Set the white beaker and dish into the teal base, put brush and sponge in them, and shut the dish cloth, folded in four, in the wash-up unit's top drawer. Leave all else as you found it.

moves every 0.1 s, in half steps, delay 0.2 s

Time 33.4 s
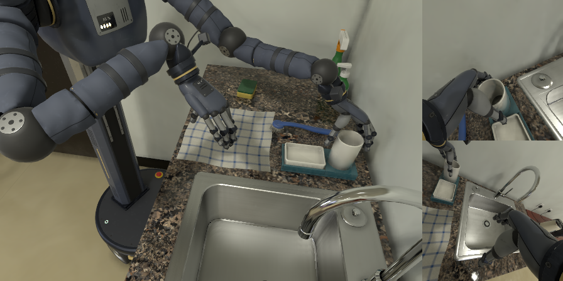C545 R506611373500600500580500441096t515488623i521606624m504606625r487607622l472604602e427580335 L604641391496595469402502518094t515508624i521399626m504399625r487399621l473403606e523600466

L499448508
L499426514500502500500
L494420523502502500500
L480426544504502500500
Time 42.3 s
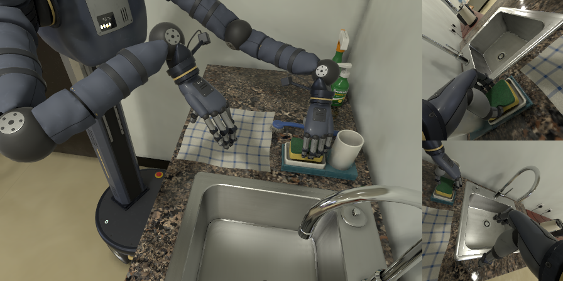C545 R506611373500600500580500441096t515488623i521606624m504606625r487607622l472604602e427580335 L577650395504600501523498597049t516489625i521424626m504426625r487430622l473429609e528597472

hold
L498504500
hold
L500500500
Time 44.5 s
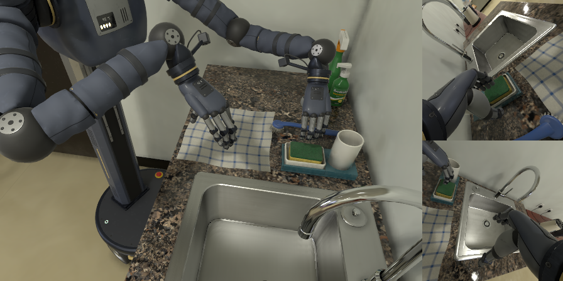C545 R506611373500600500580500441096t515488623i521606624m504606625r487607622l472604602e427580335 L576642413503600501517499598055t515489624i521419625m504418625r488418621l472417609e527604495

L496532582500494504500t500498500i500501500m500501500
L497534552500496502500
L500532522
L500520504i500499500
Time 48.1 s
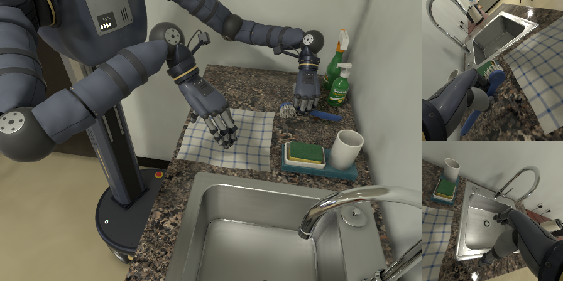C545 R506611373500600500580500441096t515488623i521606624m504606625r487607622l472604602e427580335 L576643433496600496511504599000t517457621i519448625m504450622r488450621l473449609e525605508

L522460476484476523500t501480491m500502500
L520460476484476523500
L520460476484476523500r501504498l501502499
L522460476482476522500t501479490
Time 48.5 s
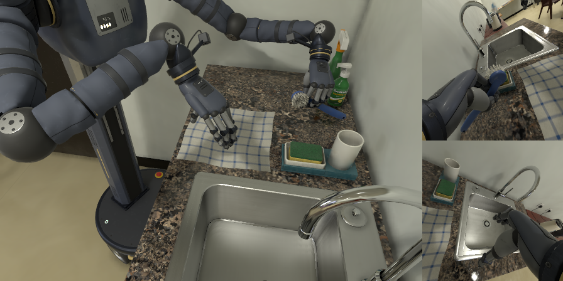C545 R506611373500600500580500441096t515488623i521606624m504606625r487607622l472604602e427580335 L581631427480596483493516598000t518458622i523449626m504452622r488449621l472449609e528603503

L523460474482478522500t501478490
L523462474484478525500
L522462476484476525500i496516493r500503499
L520460476484476523500m500501499
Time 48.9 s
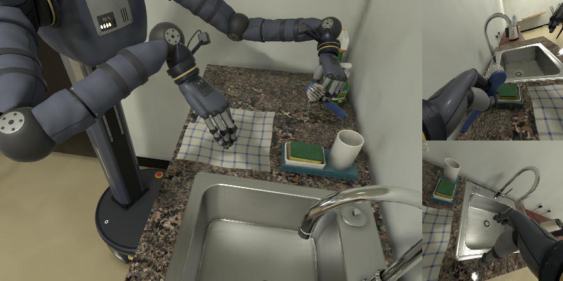C545 R506611373500600500580500441096t515488623i521606624m504606625r487607622l472604602e427580335 L585622421468588466473526593000t518458622i523449626m504453622r488450621l473450609e529601498

L518460476484476523500i496517493
L518462476484476523500l501500500
L520462476484476523500r501504498
L520462476484476523500t502477489i498518492
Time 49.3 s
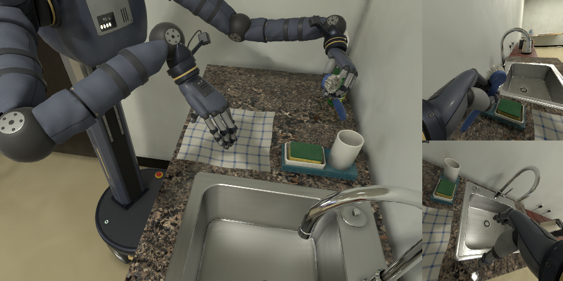C545 R506611373500600500580500441096t515488623i521606624m504606625r487607622l472604602e427580335 L589613415460576449452530582000t518458622i523449626m504453622r488450621l473450609e530600495

L520462476484476523500
L518462476484478523500
L518462476484476523500r500502499l499500500
L519462474484476525500
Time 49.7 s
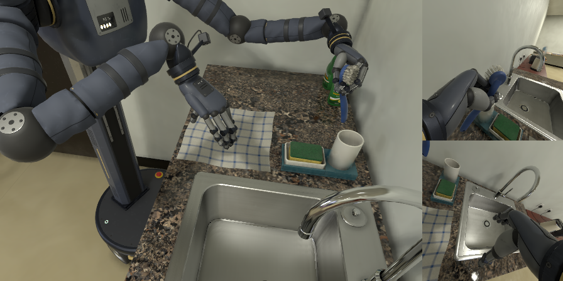C545 R506611373500600500580500441096t515488623i521606624m504606625r487607622l472604602e427580335 L594605409459562433433529568000t517458622i522449626m504453622r488450621l473450609e529601492

L517462474484476525500
L516460475484476523500
L516464475484476523500
L517462474484476523500
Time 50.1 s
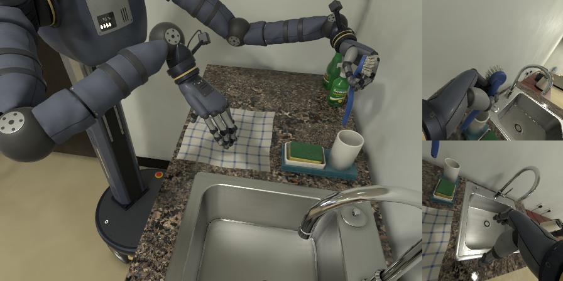C545 R506611373500600500580500441096t515488623i521606624m504606625r487607622l472604602e427580335 L598596403462545419417522552000t518458622i523450626m504453622r488450621l473449609e528602488

L517462474484476523500
L517462474484478523500
L514472477484478523500
L512484481486480519500
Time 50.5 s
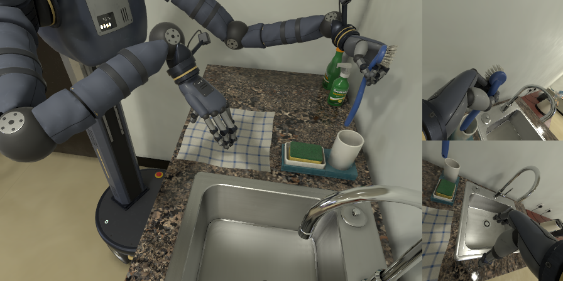C545 R506611373500600500580500441096t515488623i521606624m504606625r487607622l472604602e427580335 L603586396472526408406511532000t518458622i523450626m504453622r488450621l473449609e527603483

L505506488491486513500t503476489l500501500
L503518494495492508500
L500516498498496504500
hold
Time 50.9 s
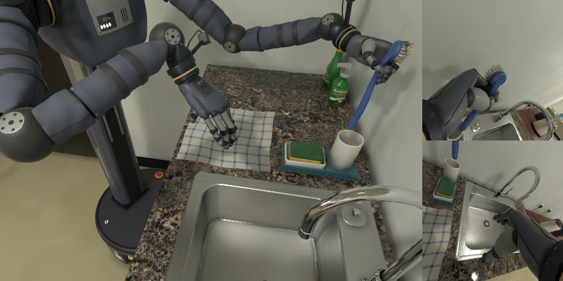C545 R506611373500600500580500441096t515488623i521606624m504606625r487607622l472604602e427580335 L606583392481516403402501520000t518458622i523450626m504453622r488450621l473449609e525604481

hold
hold
hold
L498500496507500495500
L497500488511500487500
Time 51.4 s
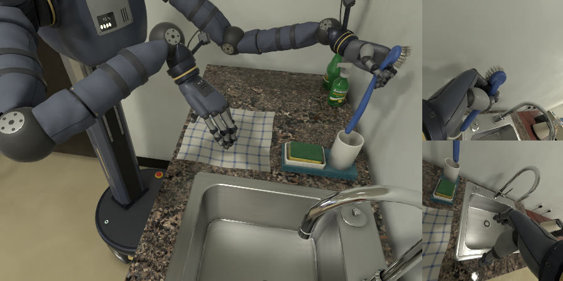C545 R506611373500600500580500441096t515488623i521606624m504606625r487607622l472604602e427580335 L606585392482514403402500518000t518458623i523449626m504453622r488450621l473450609e524606481

L496500482518500482500
L494504479520500480500
L495524485515500485500
L497550492509500493500
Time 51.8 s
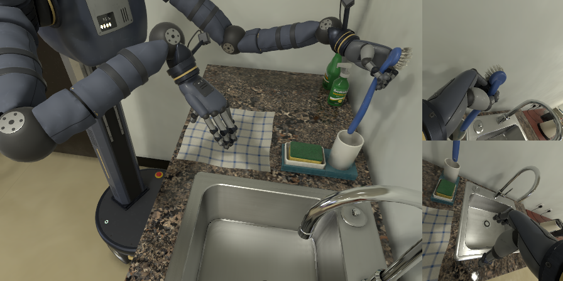C545 R506611373500600500580500441096t515488623i521606624m504606625r487607622l472604602e427580335 L605586390484523404402506518000t518458623i523449626m504453622r488450621l473450609e525604480

L499564494506500497500t504476488m501502500l500502499
L499568494508500497500
L499570494510500497500
L497570492510500499500
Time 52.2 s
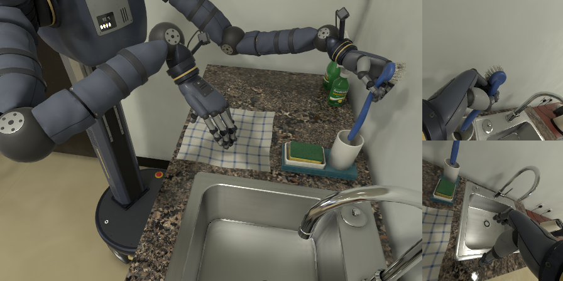C545 R506611373500600500580500441096t515488623i521606624m504606625r487607622l472604602e427580335 L605595387486533407403512519000t518458623i523449626m504454622r488450621l473450609e524606480

L497568490510500499500
L497566492510500499500
L499554494508500499500
L500540496506500499500
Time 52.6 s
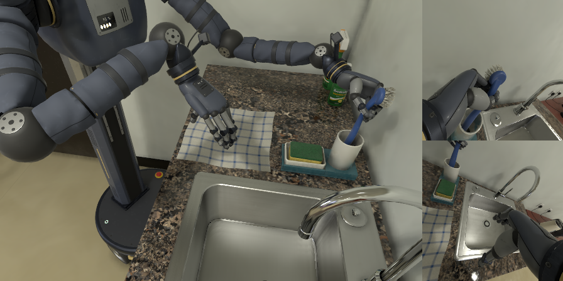C545 R506611373500600500580500441096t515488623i521606624m504606625r487607622l472604602e427580335 L604613385486541410403512520000t519458622i523449626m505455622r488450621l473451609e521608478

L500520498
hold
hold
hold
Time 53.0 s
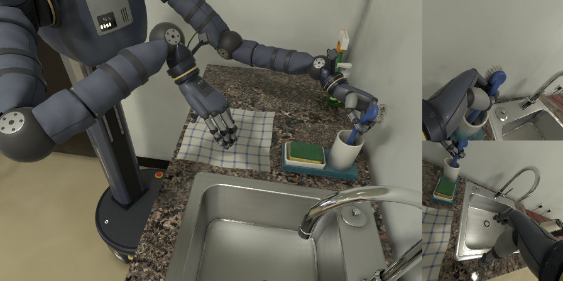C545 R506611373500600500580500441096t515488623i521606624m504606625r487607622l472604602e427580335 L604620385486544411403512521000t519458622i523449626m505455622r488450621l473451609e521608477

hold
hold
Lt503475488i496519492
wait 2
Lt502480491i497515494
